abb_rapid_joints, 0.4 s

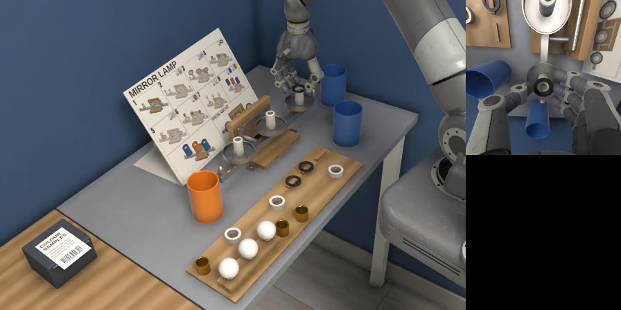R joints 11 42 -7 84 -12 63 -45, 668 -171 147, 0 0 -100, 99 15 0, 38, tips 0 -31 176, 30 28 178, 0 30 178, -30 27 178. Torso joints 814. Base. Camera -240 796 948, 62 -48 -62, -66 -74 -9
MoveAbsJ [11.2,42.1,-6.7,83.9,-11.7,63.4,-45.1], vmax, fine, tool0;
g_MoveTo 38.0;
Set_thumb [0.0,-31.4,175.9];
Set_index [30.3,28.0,177.7];
Set_middle [0.0,29.9,178.0];
Set_ring [-30.3,27.1,177.8];
Set_torso [814.0];
Set_base [0.0,0.0,0.0];

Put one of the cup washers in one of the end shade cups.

MoveAbsJ [11.4,44.0,-6.3,84.5,-10.7,60.2,-44.2], vmax, fine, tool0;
g_MoveTo 23.4;
Set_thumb [0.0,-30.0,175.9];
Set_index [30.3,27.9,177.8];
Set_middle [0.0,27.3,177.3];
Set_ring [-30.3,27.8,177.9];
Set_base [-0.1,0.0,0.0];
